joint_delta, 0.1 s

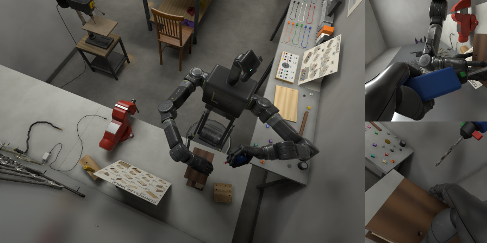R joints 96 6 -67 56 112 -88 -45, 497 69 344, -4 2 -100, -18 98 3, 96, tips 15 -19 120, 22 112 121, 3 111 123, -12 111 119, -28 105 102. L joints 106 61 -59 100 119 -58 -72, 469 194 556, 84 -29 -47, 24 96 -16, 7, tips 15 -33 123, 20 -63 124, 4 -46 122, -13 -53 121, -27 -56 109. Torso joints 375. Base. Camera 716 93 1380, -35 -21 -91, -50 86 -1

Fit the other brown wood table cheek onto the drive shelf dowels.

R500502501502500500501500t497508502i499491503m501494501r501494502l500500500 L502498499500499498503493t500473489i500516495m500502499r500503499l500500500 B501510498
